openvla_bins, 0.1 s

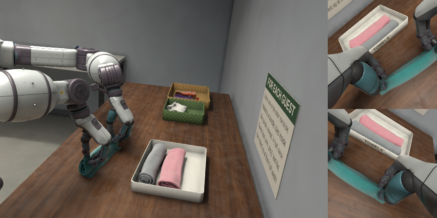R -257 169 1079, -36 83 43, 91 42 -5, 2, tips 22 46 153, 30 68 154, 6 69 154. L -205 115 1244, -39 86 33, -86 -47 22, 1, tips 22 -47 152, 30 -68 154, 6 -68 153. Base. Camera 1402, 9 -94 -33

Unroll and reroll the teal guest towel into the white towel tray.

131 130 128 133 125 136 0 128 128 128 128 128 128 128 128 128 131 130 128 129 125 138 0 128 128 128 128 128 128 128 128 128 128 128 128
